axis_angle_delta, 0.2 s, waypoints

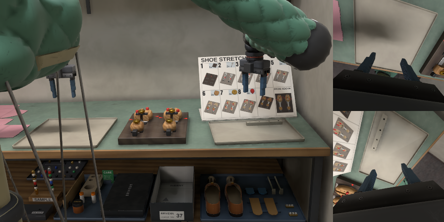R 837 -412 172, 0 0 -100, -49 -87 0, 70. L 626 325 173, 0 0 -100, 30 -95 0, 70. Base. Camera -509 -623 507, 88 38 -29, 38 -92 -5

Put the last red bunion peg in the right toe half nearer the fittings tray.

done
